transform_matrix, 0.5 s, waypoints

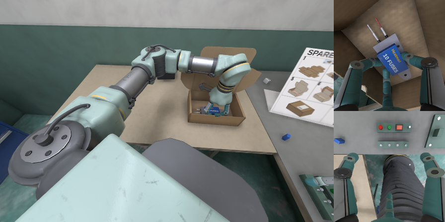R 361 -310 149, 0 0 -100, -100 0 0, 142, tips 0 -82 146, 71 41 147, -71 41 147. L 503 48 30, 0 0 -100, 88 48 0, 39, tips 0 38 147, 14 -17 143, -14 -17 142. Base. Head 34 52. Camera 88 41 483, 51 35 -79, 56 -83 0
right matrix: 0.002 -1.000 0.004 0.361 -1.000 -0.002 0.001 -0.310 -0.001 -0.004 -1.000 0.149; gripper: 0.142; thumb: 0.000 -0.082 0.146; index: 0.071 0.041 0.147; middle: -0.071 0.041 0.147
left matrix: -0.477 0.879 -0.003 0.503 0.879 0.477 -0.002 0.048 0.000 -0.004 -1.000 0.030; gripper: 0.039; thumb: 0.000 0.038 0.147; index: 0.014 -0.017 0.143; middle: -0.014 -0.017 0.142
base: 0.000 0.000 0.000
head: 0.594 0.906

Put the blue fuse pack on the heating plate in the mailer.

right matrix: 0.002 -1.000 0.004 0.361 -1.000 -0.002 0.000 -0.310 0.000 -0.004 -1.000 0.149; thumb: 0.000 -0.082 0.147; index: 0.070 0.041 0.147
left matrix: -0.477 0.879 -0.002 0.503 0.879 0.477 -0.002 0.049 -0.001 -0.003 -1.000 0.027; gripper: 0.042; thumb: 0.000 0.040 0.147; index: 0.015 -0.018 0.142; middle: -0.016 -0.018 0.142
